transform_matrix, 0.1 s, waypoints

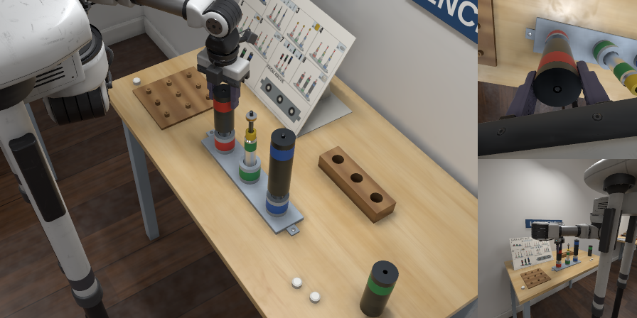R 577 43 181, 0 0 -100, 41 -91 0, 50. Base. Camera 67 -784 1074, 37 55 -75, 83 -55 0
matrix: 0.914 0.407 0.000 0.577 0.407 -0.914 0.000 0.043 0.000 0.000 -1.000 0.181; gripper: 0.050
base: 0.000 0.000 0.000

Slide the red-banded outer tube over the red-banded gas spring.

matrix: 0.915 0.404 0.002 0.577 0.404 -0.915 -0.002 0.043 0.001 0.002 -1.000 0.172; gripper: 0.040
base: 0.001 -0.001 0.000
